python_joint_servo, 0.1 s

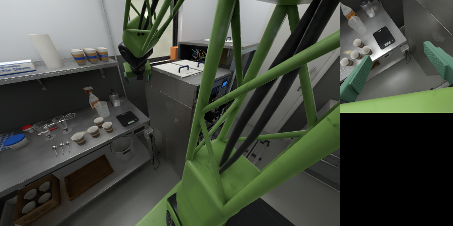R joints 10 -8 128 -31 17 -144, 588 -130 539, 67 -27 -69, -35 -94 3, 104. Torso joints 725. Base. Camera 6 138 762, 61 -52 -59, -65 -76 0
arm.servo_j([0.176, -0.140, 2.231, -0.534, 0.290, -2.522])
arm.gripper.move(0.104)
torso.move(0.725)
base.move(0.000, 0.000, 0.000)

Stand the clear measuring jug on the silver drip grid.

arm.servo_j([0.186, -0.075, 2.234, -0.552, 0.168, -2.534])
